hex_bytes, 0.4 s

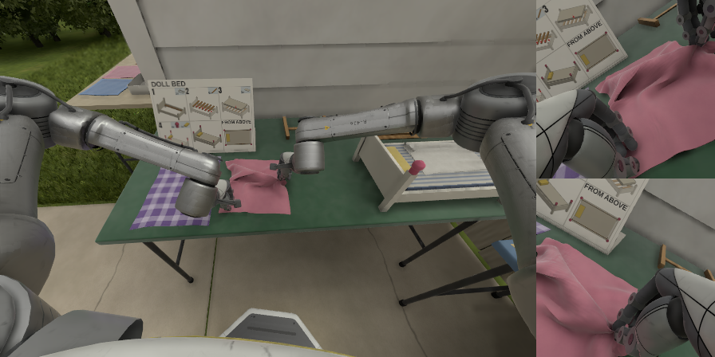R 51 525 475, -16 99 3, -5 -3 100, 0, tips 18 49 132, 25 58 135, 6 55 134, -11 51 131. L -137 553 373, 8 100 4, 5 3 -100, 8, tips 17 -39 134, 25 -63 135, 6 -63 135, -11 -64 131. Base. Head 6 48. Camera 569, 0 75 67, 100 0 0

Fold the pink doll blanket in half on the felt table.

800800800800800800FFF8008008008008008008008008008008008008158A87F67F77F97FBEA5800800800800800800800800800800800800800800800800800
